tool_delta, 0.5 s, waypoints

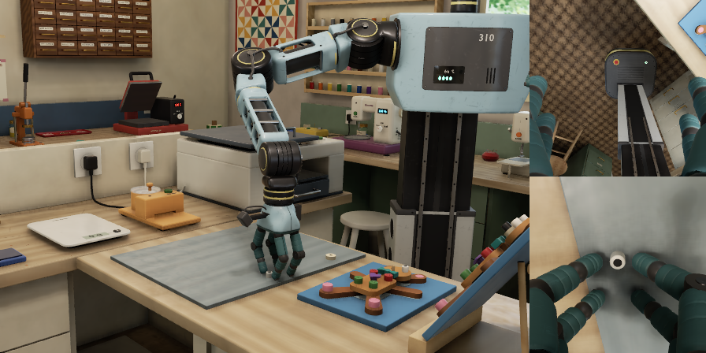R 33 431 1174, 0 100 0, -58 0 81, 23, tips 18 -20 131, 19 19 131, -19 20 131, -19 -20 131. L 567 55 1172, 0 100 0, -100 0 3, 112, tips 19 66 131, 19 -66 131, -19 -66 131, -19 66 131. Base. Camera 455, 0 21 98, 100 -2 0

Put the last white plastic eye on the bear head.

R499500500500500500490t500505500i500495500m500496500r500505500 L500500500 B500500500
